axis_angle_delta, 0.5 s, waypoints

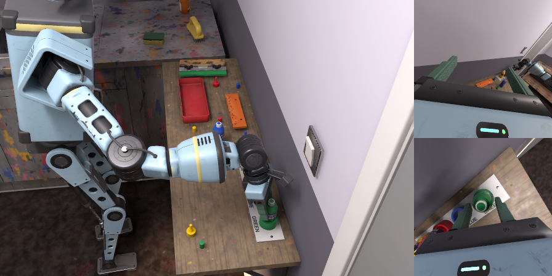R 515 -636 974, 24 -17 -96, -54 -84 1, 52. L 473 211 1312, 67 -73 -11, -72 -68 13, 110. Base. Camera 178 -1293 1898, 18 72 -68, 97 -24 0

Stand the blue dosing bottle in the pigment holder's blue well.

right position: -5.6 13.2 3.3; rotation: -0.01 -0.16 0.99 9.8; gripper: 6.0
left position: -0.1 0.0 0.1
